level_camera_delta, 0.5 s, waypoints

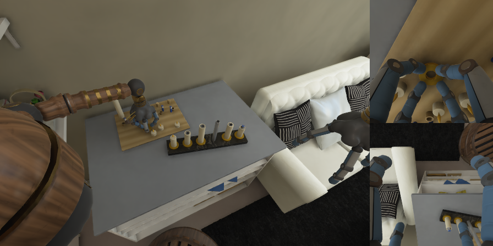R 520 528 304, 1 100 1, -93 1 38, 195, tips 0 -110 179, 109 0 179, 0 109 179, -109 0 179. L -229 776 624, 0 100 0, -97 0 -26, 34, tips 0 25 177, 29 1 177, 0 -29 177, -28 1 177. Base. Head 22 50. Camera 807, 0 77 64, 100 0 0

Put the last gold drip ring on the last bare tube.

R500500500500500500500r500500500 L500492500500500500485t500494496i487500494m500512494r513500494 B500500500
